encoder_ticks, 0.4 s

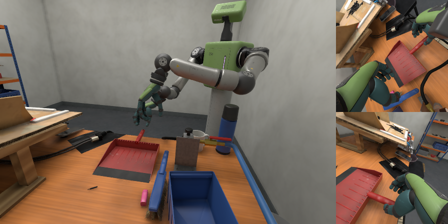R joints 34 7 -44 86 -8 -80 93, 633 -29 113, 29 32 -90, 76 -65 2, 44, tips 15 18 125, 21 76 125, 4 77 125, -12 77 122, -27 79 109. L joints 70 23 -62 70 55 -85 -5, 666 153 232, -12 39 -91, -74 58 35, 44, tips 15 -18 124, 21 -76 125, 4 -77 125, -12 -77 122, -27 -79 109. Camera 976 689 477, -55 -76 -34, -82 57 5
2431,2130,1544,3032,1956,1139,3102,44,15,18,125,21,76,125,4,77,125,-12,77,122,-27,79,109,2848,2309,1347,2848,2669,1082,1988,44,15,-18,124,21,-76,125,4,-77,125,-12,-77,122,-27,-79,109

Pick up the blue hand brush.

2448,2101,1538,2973,1945,1122,3102,44,15,17,125,21,76,125,4,77,125,-12,76,122,-27,79,109,2832,2303,1319,2817,2652,1097,1926,44,15,-18,124,21,-76,125,4,-77,125,-12,-77,122,-27,-80,109
